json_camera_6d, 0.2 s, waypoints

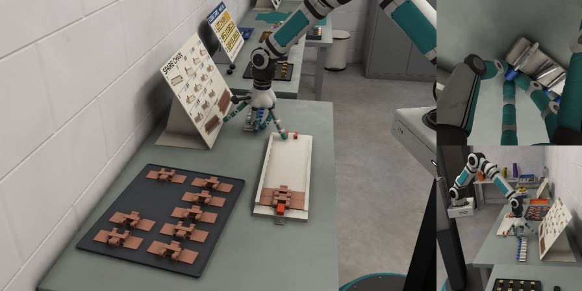R 139 -66 1488, -3 85 53, 49 -44 75, 17, tips 0 -17 147, 111 -36 131, 9 13 146, -10 13 146, -111 -36 131. Base. Camera 703, -2 -87 -50
{"arm": {"position": [0.139, -0.066, 1.488], "rotation": [-0.869, -0.283, 0.407, 0.494, -0.445, 0.747], "gripper": 0.017, "thumb": [0.000, -0.017, 0.147], "index": [0.111, -0.036, 0.131], "middle": [0.009, 0.013, 0.146], "ring": [-0.010, 0.013, 0.146], "little": [-0.111, -0.036, 0.131]}, "base": [0.000, 0.000, 0.000]}

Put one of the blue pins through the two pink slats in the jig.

{"arm": {"position": [0.139, -0.066, 1.488], "rotation": [-0.869, -0.283, 0.407, 0.494, -0.444, 0.747], "gripper": 0.015, "thumb": [0.000, -0.015, 0.147], "index": [0.113, -0.037, 0.129], "middle": [0.009, 0.012, 0.146], "ring": [-0.009, 0.012, 0.146], "little": [-0.113, -0.037, 0.128]}, "base": [0.000, 0.000, 0.000]}
